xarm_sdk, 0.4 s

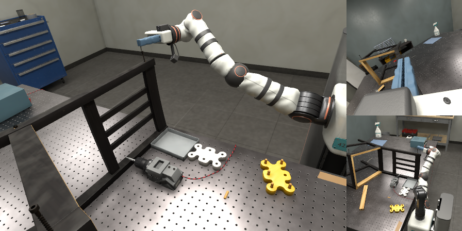R 249 -710 394, 93 -36 5, -35 -93 -15, 3. Camera 876 -182 627, -68 -47 -56, -51 86 -10
arm.set_servo_cartesian([249.1, -709.6, 394.2, -71.2, -80.8, -129.6])
arm.set_gripper_position(25)

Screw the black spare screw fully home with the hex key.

arm.set_servo_cartesian([250.1, -708.5, 393.0, -71.5, -80.7, -129.4])
arm.set_gripper_position(0)
